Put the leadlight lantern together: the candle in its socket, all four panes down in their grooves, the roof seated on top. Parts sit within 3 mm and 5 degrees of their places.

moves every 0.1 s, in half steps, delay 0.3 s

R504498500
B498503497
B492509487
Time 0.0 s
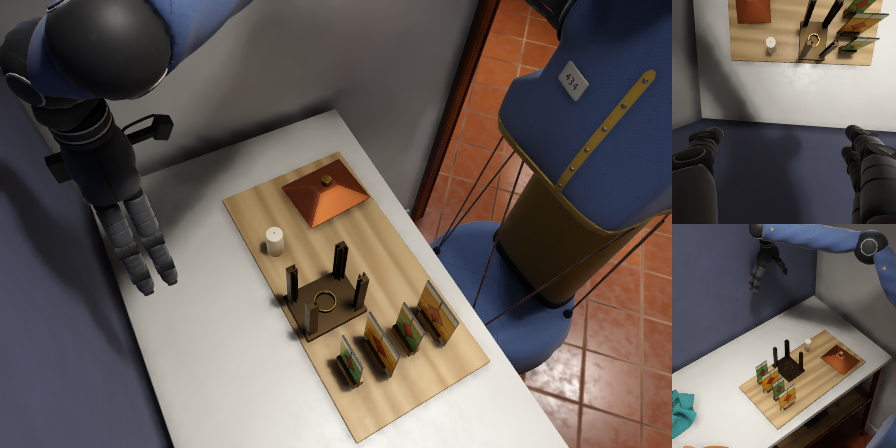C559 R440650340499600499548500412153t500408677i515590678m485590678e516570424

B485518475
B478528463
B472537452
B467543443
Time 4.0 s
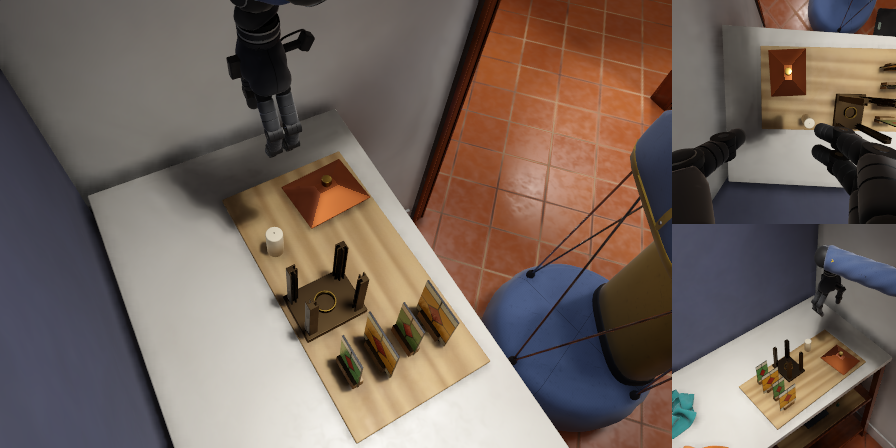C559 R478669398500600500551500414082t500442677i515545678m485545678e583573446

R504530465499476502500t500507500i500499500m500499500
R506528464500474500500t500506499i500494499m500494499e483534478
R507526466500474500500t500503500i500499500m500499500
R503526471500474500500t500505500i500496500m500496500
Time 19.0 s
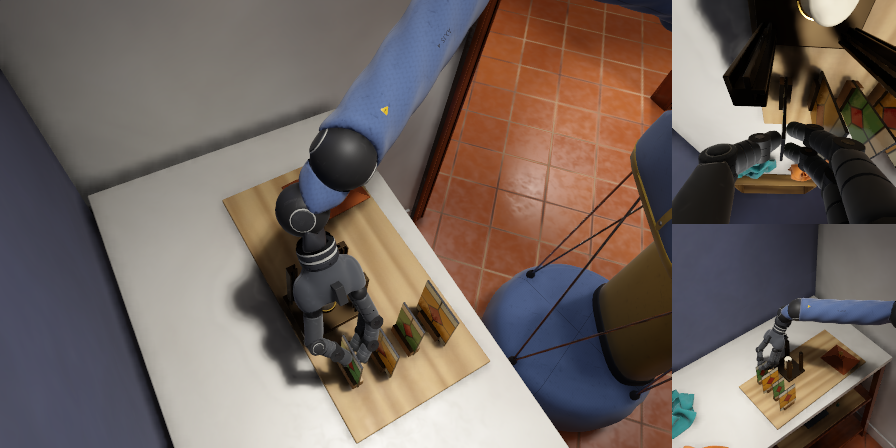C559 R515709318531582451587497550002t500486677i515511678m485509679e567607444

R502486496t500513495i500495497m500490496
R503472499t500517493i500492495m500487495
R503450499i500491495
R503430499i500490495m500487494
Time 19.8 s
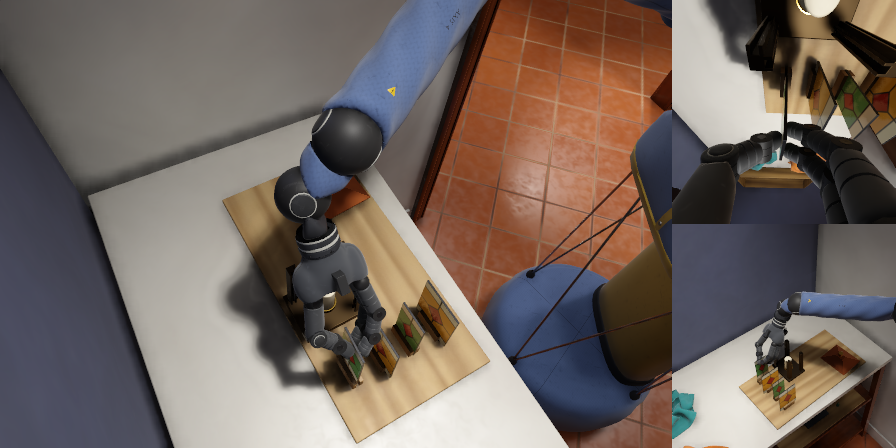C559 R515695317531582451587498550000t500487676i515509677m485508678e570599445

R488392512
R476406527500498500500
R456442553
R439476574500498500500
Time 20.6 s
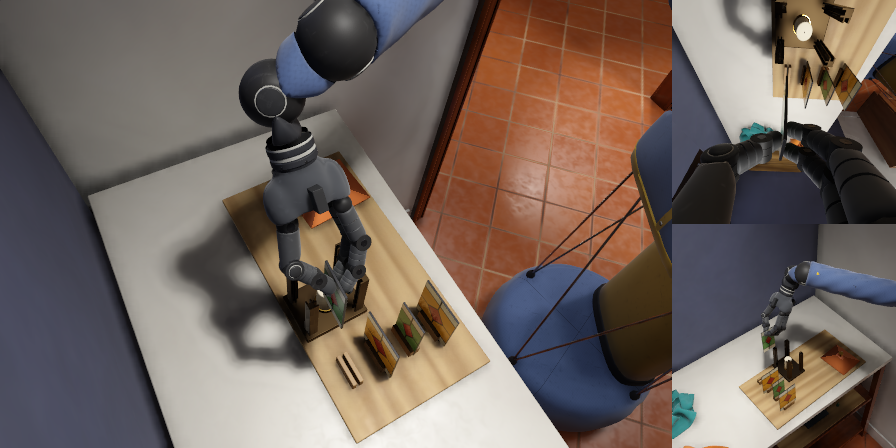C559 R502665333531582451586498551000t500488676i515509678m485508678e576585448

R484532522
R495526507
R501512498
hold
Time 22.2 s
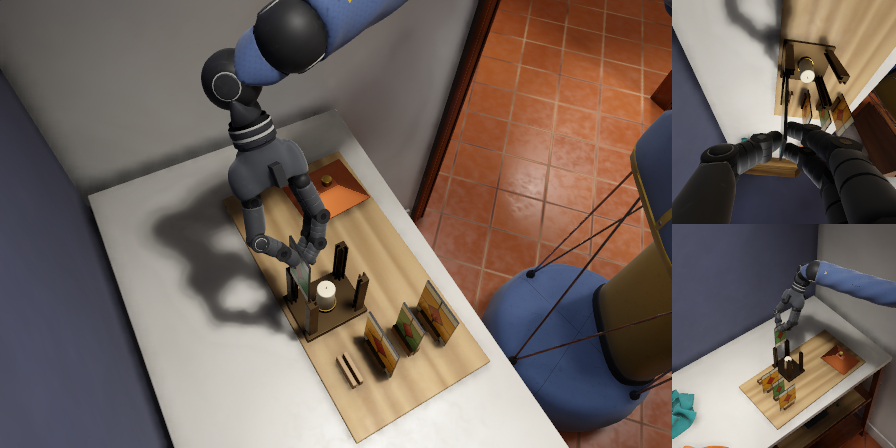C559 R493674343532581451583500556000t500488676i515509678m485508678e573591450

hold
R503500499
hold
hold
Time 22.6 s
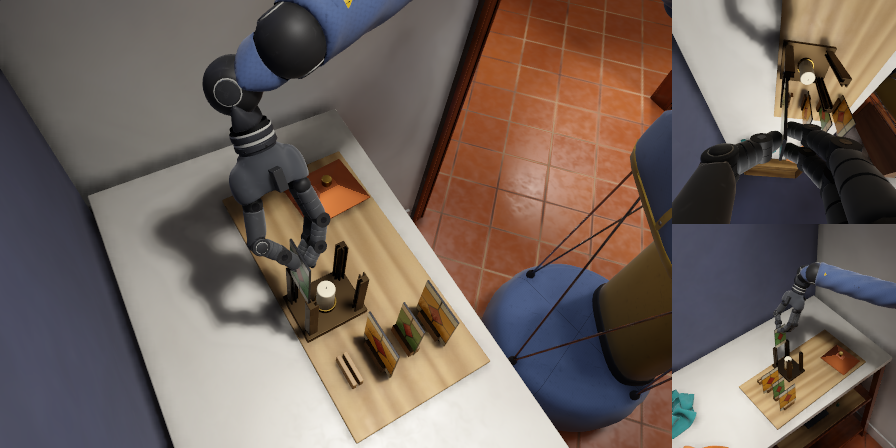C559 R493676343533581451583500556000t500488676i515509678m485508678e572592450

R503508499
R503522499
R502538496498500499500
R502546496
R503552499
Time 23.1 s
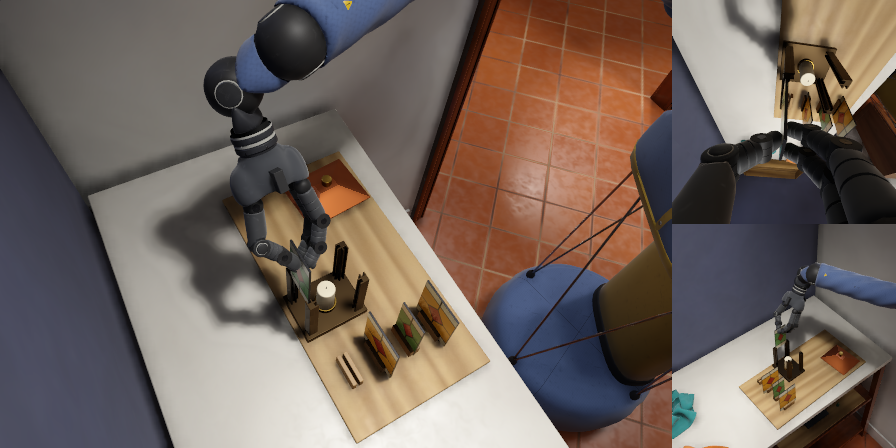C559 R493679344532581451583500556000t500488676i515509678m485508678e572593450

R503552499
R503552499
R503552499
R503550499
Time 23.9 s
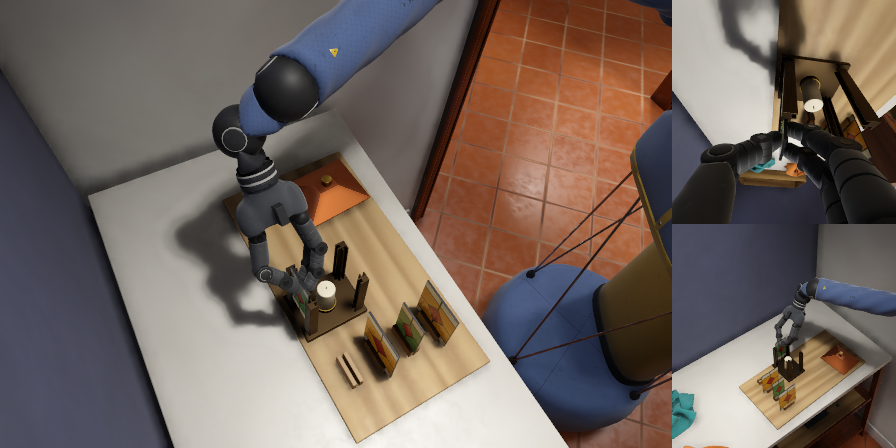C559 R493701343533580450583500556000t500488676i515509678m485508678e567605451

R503510499
R503504499
hold
hold
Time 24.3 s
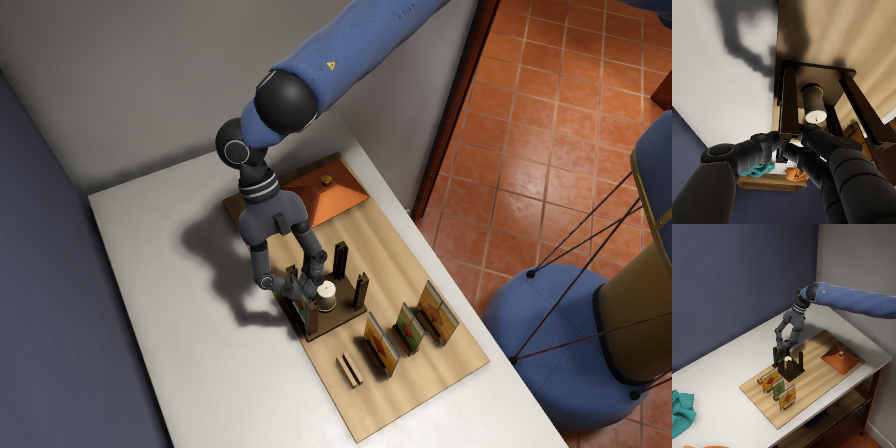C559 R493705343533580450583501556000t500488676i515509678m485508678e566608451

hold
Rt500507497i500495498m500493497
Rt500499500i500499500m500499500
R503496497t500498500i500502500m500502500
R503492497t500498500i500503500m500503500
R501484498t500497500i500504500m500504500
R501472498t500492500i500508500m500510500
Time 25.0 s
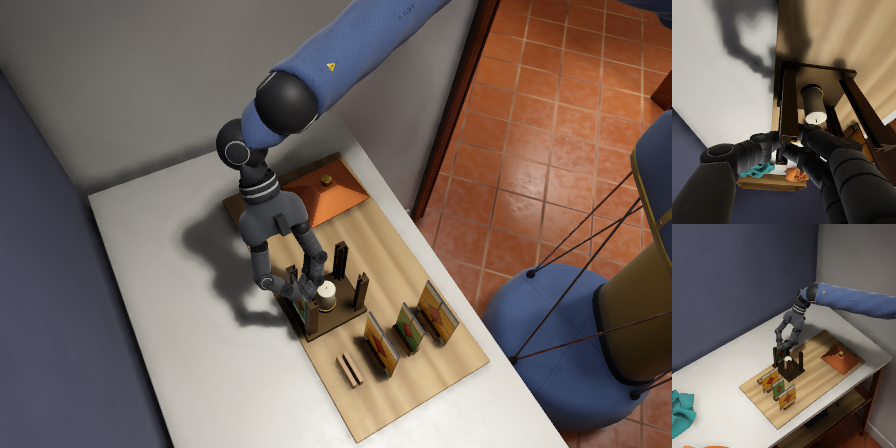C559 R493706343533580450583501556001t500486676i515510678m485508678e566608451

R503454497t500491500i500511500m500513500
R506438496
R519424495502500501500m500506500
R539424490503502499500
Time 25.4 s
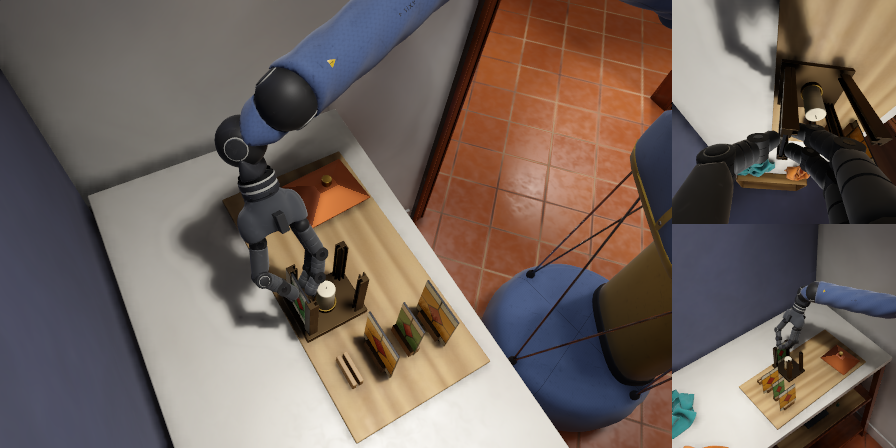C559 R493702343533580450583501556013t500480676i515516678m485515678e567605451

R568446483
R594476478503502499500e514466538
R605494476503502499500e514472540
R606498475503504499500e510480539
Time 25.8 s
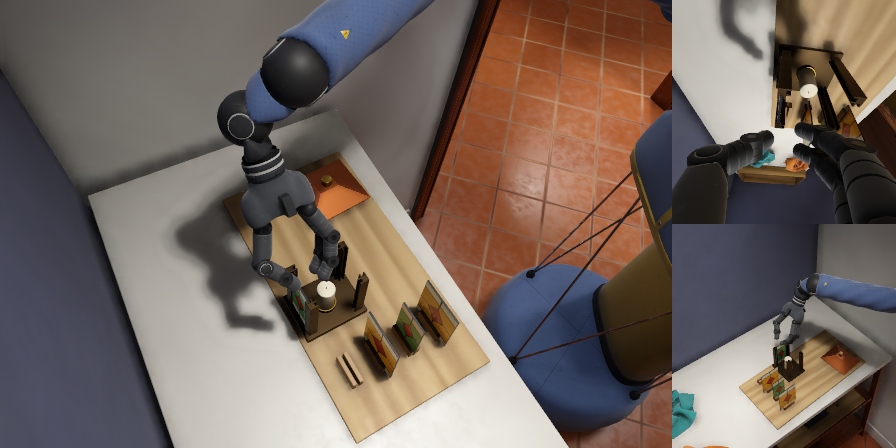C559 R497689342532581451584500555025t500476676i515523678m485523678e570597453

R606498475e505490535
R606500475502502496500e503494529
R601510477502502496500
R589522478503502499500
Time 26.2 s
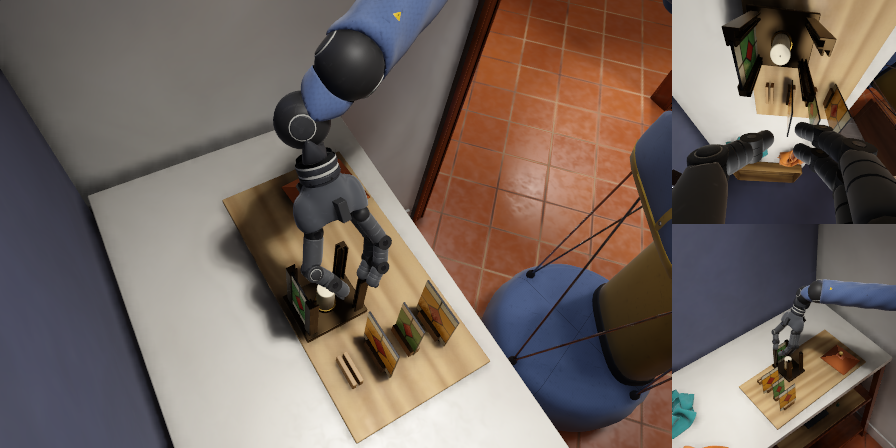C559 R520686337531582451585499552026t500475676i515523678m485523678e574588465

R558538485
R527546492501502498500
R508544497
R504530500
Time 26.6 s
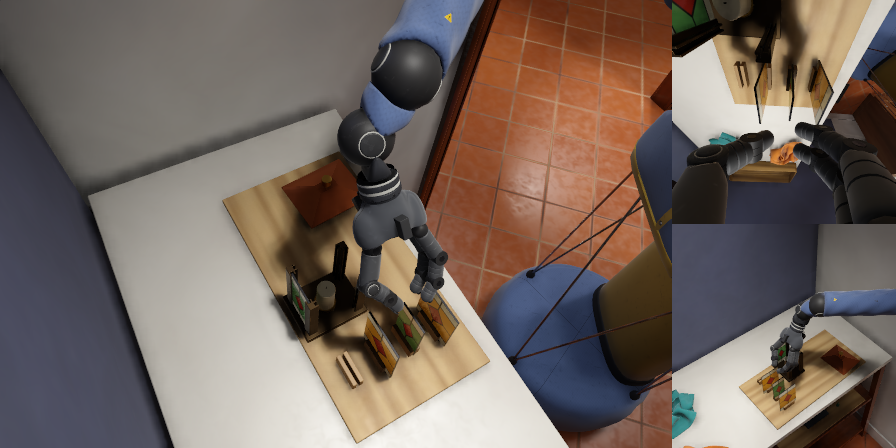C559 R540689333531582452586498551026t500475676i515523678m485523678e574589469

R503512499
hold
hold
R501510498t500504500i500497500m500496500
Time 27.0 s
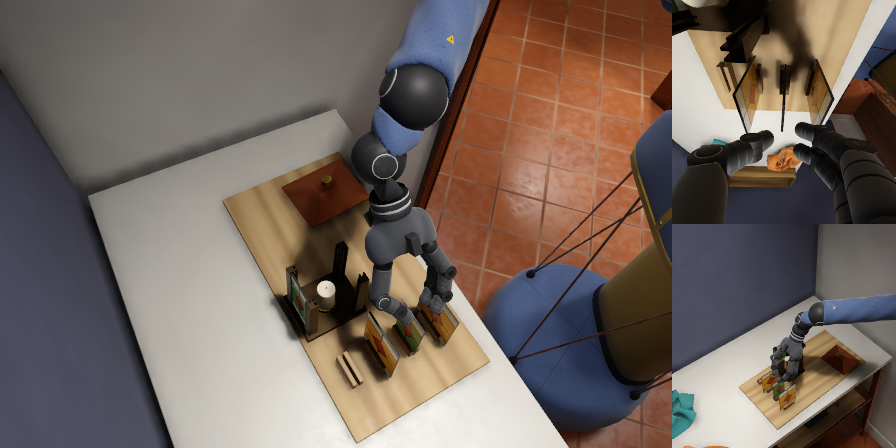C559 R541698332531582452586497550026t500475676i515523678m485523678e572593469

R501522498i500496500m500495500
R501536498t500504500i500496500m500495500
R501542498t500504500i500496500m500495500
R503540499t500504500i500496500m500495500
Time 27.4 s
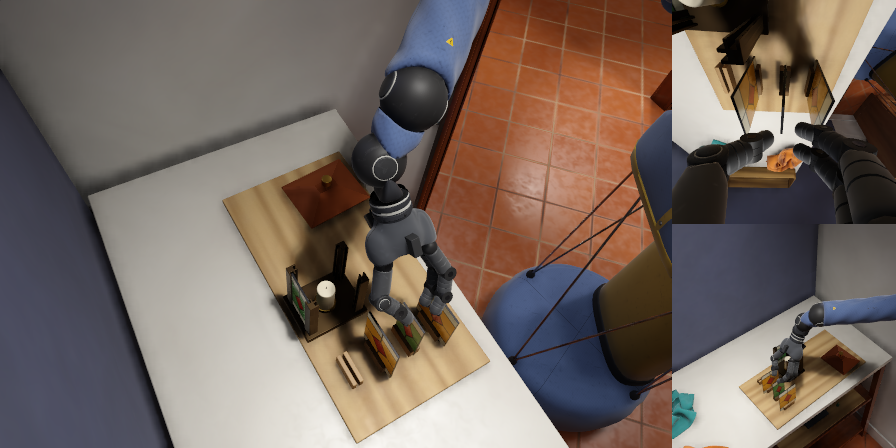C559 R541699332531582452586497550023t500477676i515522678m485522678e571594469

R503530499t500504500i500496500m500495500e494516493
R503514499t500504500i500496500m500495500
Rt500504500i500496500m500495500
R503498497t500504500i500496500m500495500
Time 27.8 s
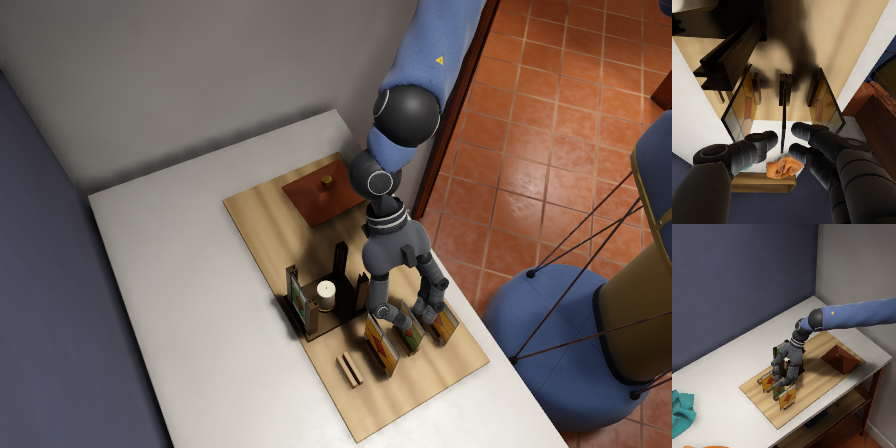C559 R541708332531582452586497550012t500482676i515517678m485516678e570599468

Rt500504500i500496500m500495500
Rt500499500i500496500m500499500
Rt500499500i500495500
Rt500501500i500498500m500498499
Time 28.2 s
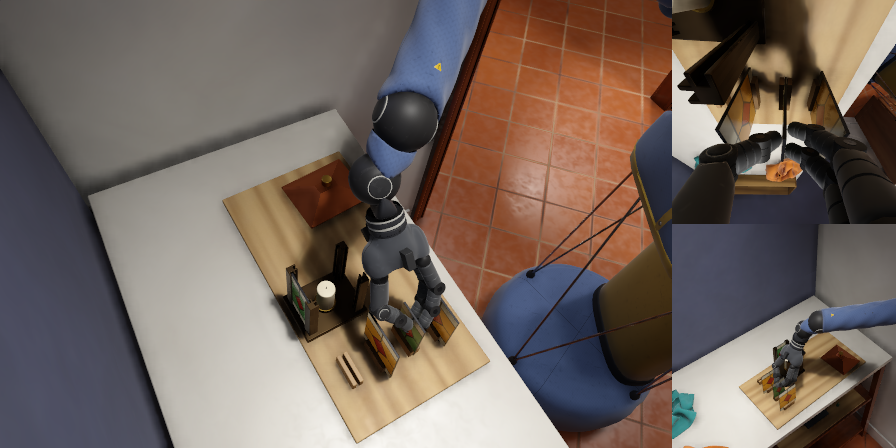C559 R541709332531582452586497550003t500486676i515513678m485511678e570599468

R503496499t500508498i500497499m500494498
R503488499t500513495i500494497m500490496
R502476496t500517492i500490495m500487494
R502456496t500515493
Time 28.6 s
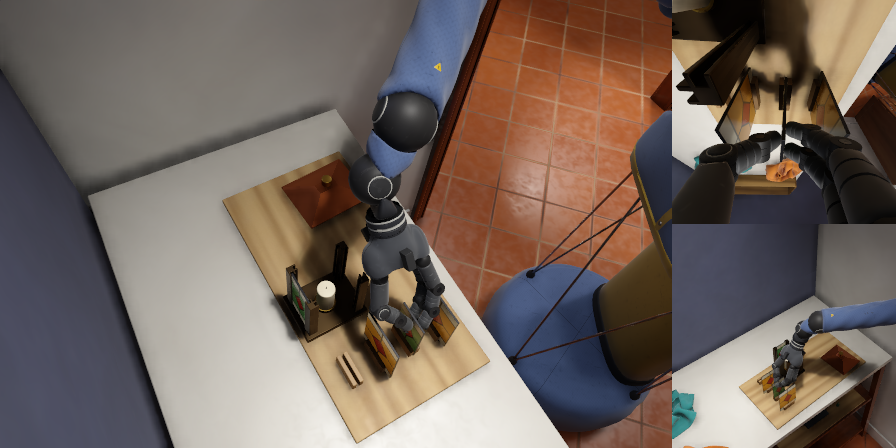C559 R541709332531582452586497550002t500486677i515510678m485510678e570598468

R501440498t500515493i500489495m500486494
R501426498
R501414498m500487495
R501406498
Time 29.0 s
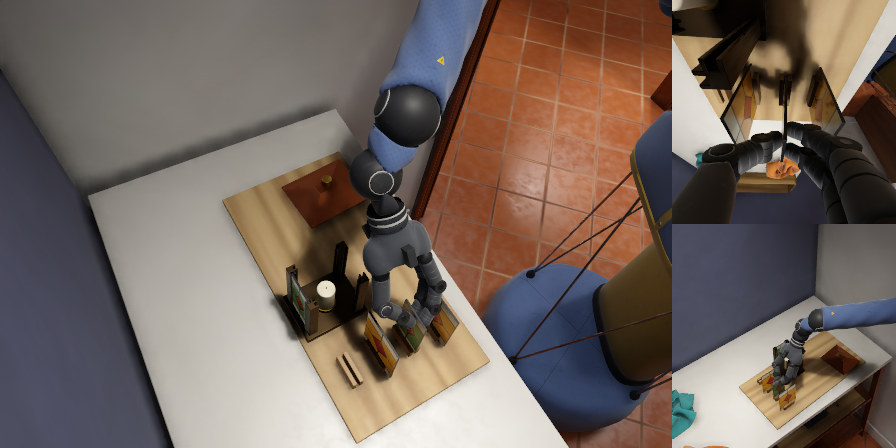C559 R541703332531582452586497550000t500488676i515510678m485509678e571595469

R501400498e524450499
R501396498
R494400504
R472424525
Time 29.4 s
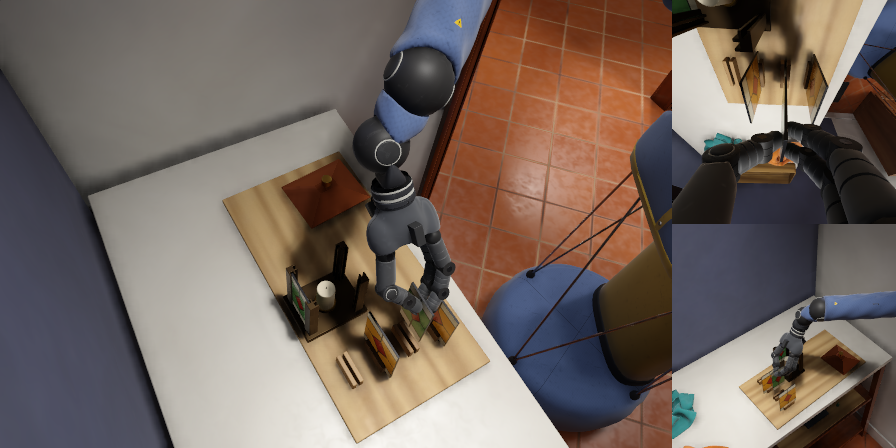C559 R541685332531582451586497550000t500488676i515510678m485509678e576585470

R449450546500498500500
R433474561
R429492566
R431500562
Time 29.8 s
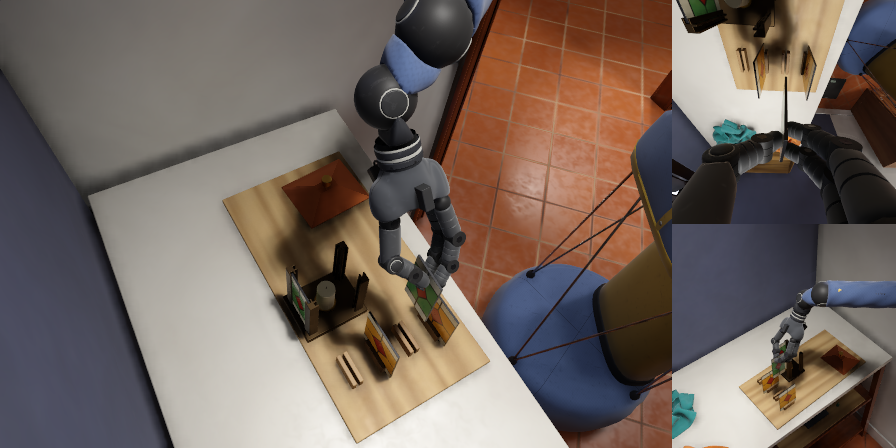C559 R537667336531582452586497550000t500488676i515510678m485509678e581577472

R438504556500498500500
R454518544
R469530528
R486530512
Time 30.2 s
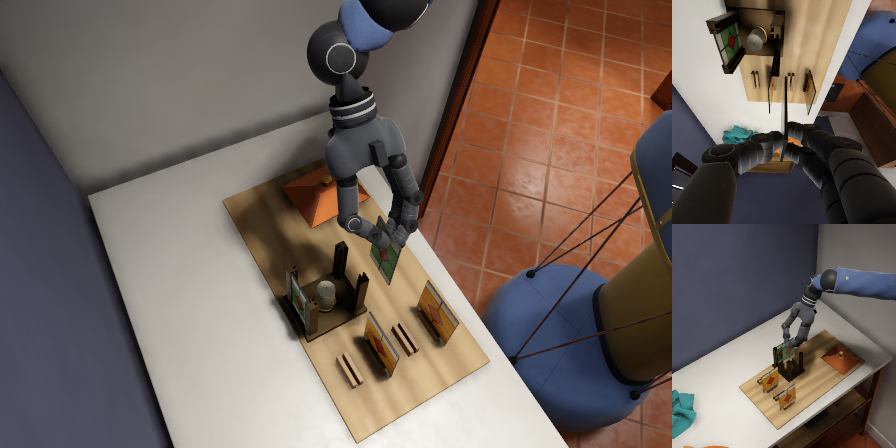C559 R522665350531582452586497551000t500488676i515510678m485509678e581577475

R497522503
R503510499
hold
hold
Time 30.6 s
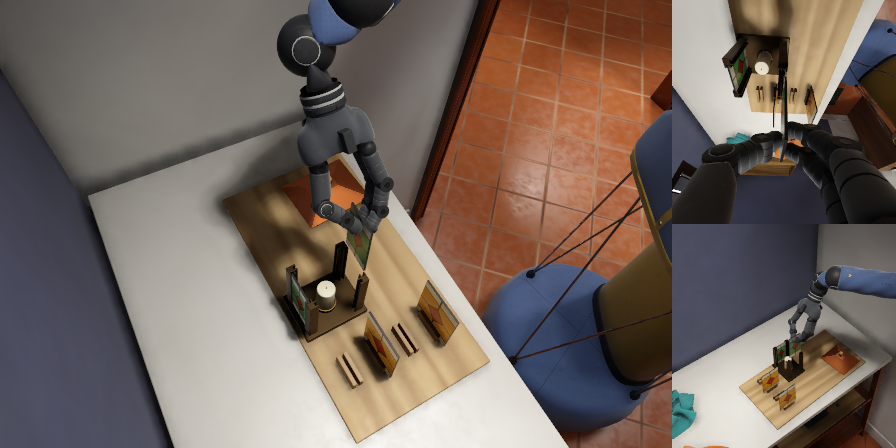C559 R516671356532582452586497552000t500488676i515510678m485509678e579580475

hold
R501500498499498502500
R501502498499496502500
R501504498500494500500
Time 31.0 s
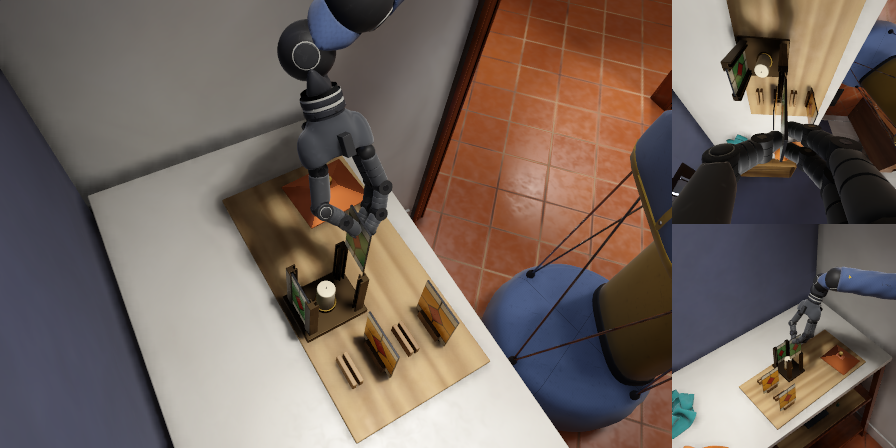C559 R516672356532582452586497552000t500488676i515510678m485509678e579580476

R503504499500494500500
R503506499
R503506499
R501508498
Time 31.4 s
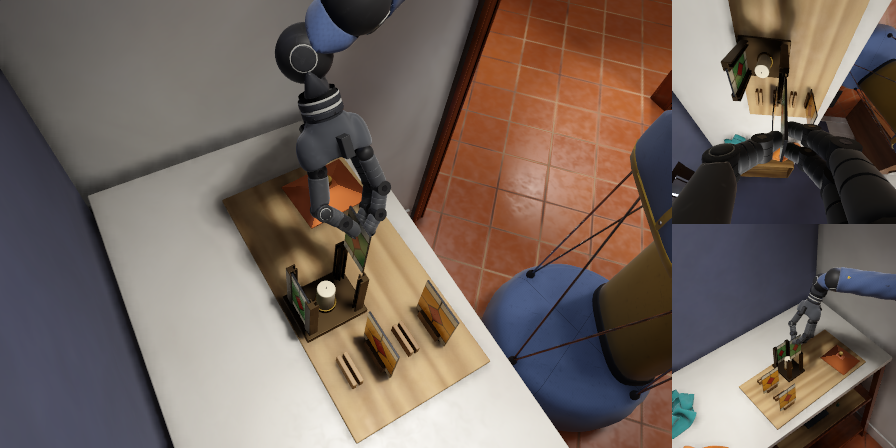C559 R516673356533582453584498555000t500488676i515510678m485509678e579580474

R501508498
R502510496
R503508497
R503504499
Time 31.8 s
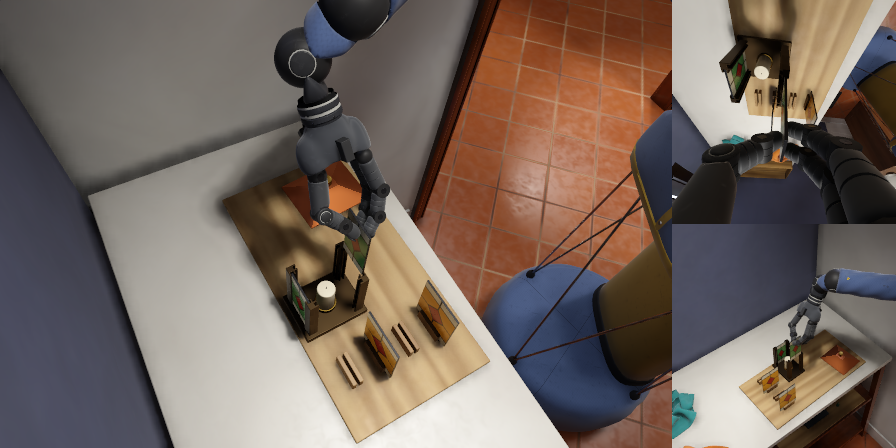C559 R516675356533582453583498555000t500488676i515510678m485509678e578581474

hold
hold
hold
R503510497
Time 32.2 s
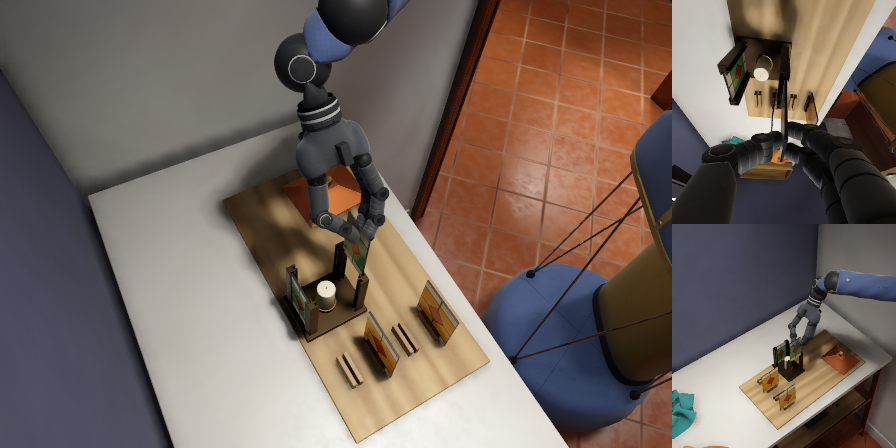C559 R516677356533582453584498555000t500488676i515510678m485509678e578582474

R503524497
R503538497
R503546499498500499500
R503552499
R503552499
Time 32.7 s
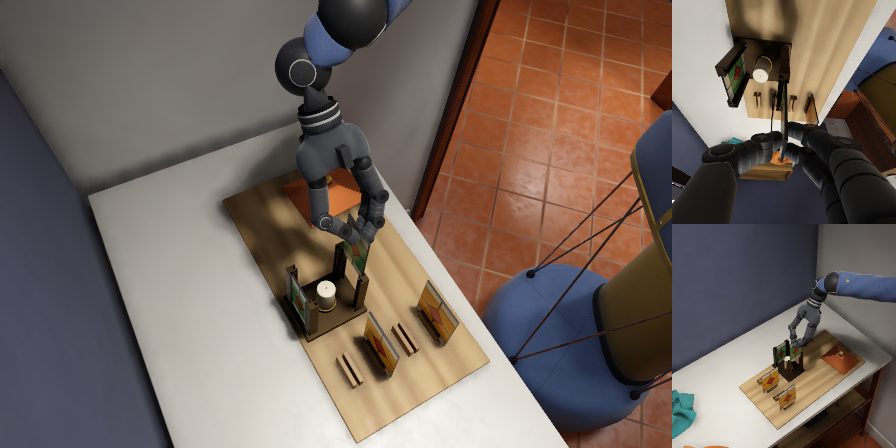C559 R516680356533582453583498555000t500488676i515510678m485509678e577585474

R503552497e487526490
R503552497e487526490
R503550497e486530492
R503548499e484534496
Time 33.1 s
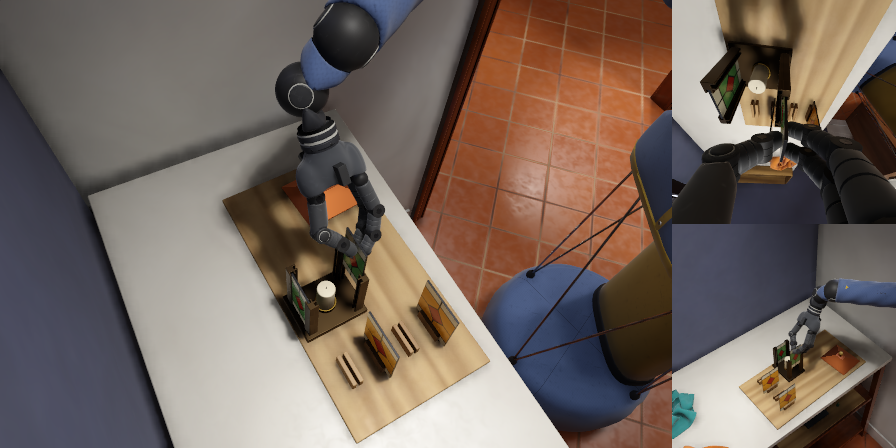C559 R516692356534581452583498555000t500488676i515510678m485509678e574591474

R503536499
R503524499
R503514499
R503510497
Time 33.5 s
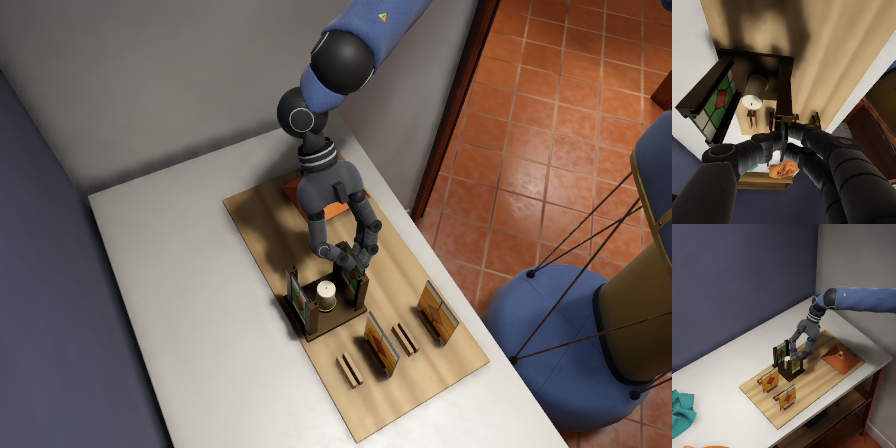C559 R516703356534581452583498555000t500488676i515510678m485509678e572596474

hold
R501500498
hold
hold
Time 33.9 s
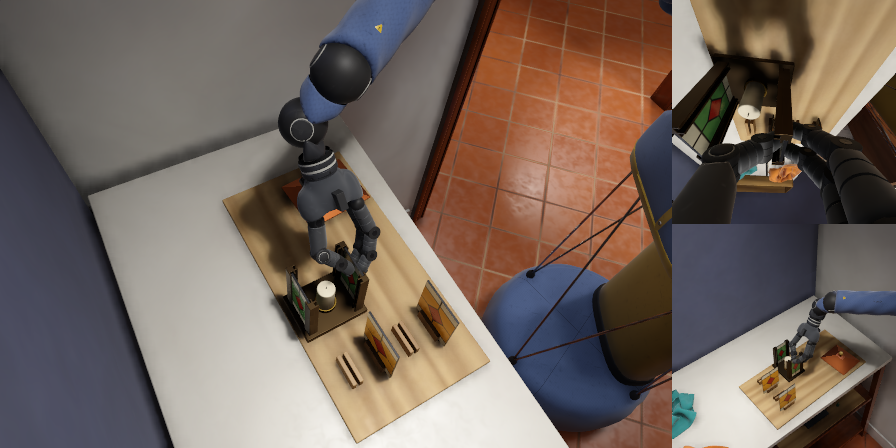C559 R516706356534581452583498555000t500488676i515510678m485509678e571597474

Rt500511495i500492496m500490495
R503498499t500504499i500497499m500497499
R503496499t500499500i500501500m500501500
R503492497t500498500i500502500m500502500
R503484497t500497500i500503500m500503500
R501472498t500496500i500504500m500504500
R501456498t500488500i500511500m500513500
